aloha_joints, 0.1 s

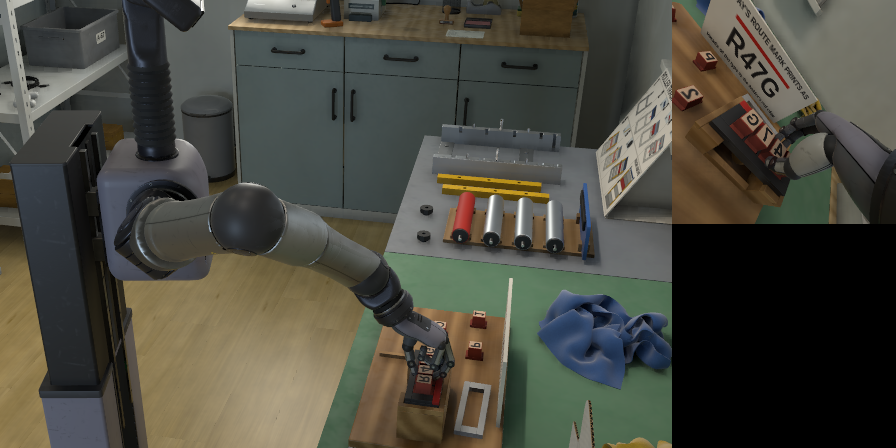R joints 136 46 24 124 54 47 -80, 485 -188 115, 1 -2 -100, 98 -19 1, 20, tips 12 23 105, 20 56 105, 5 56 105, -8 37 47. Torso joints 767. Base. Camera 329 -1302 951, 1 89 -46, 100 -1 0
[2.382, 0.799, 0.418, 2.161, 0.934, 0.814, -1.402, 0.25, 0.012, 0.023, 0.105, 0.020, 0.056, 0.105, 0.005, 0.056, 0.105, -0.008, 0.037, 0.047, 0.767, 0.000, 0.000, 0.000]

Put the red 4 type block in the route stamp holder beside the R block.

[2.382, 0.797, 0.419, 2.159, 0.939, 0.812, -1.405, 0.25, 0.012, 0.022, 0.105, 0.020, 0.057, 0.105, 0.005, 0.057, 0.105, -0.008, 0.037, 0.047, 0.767, 0.000, 0.000, 0.000]
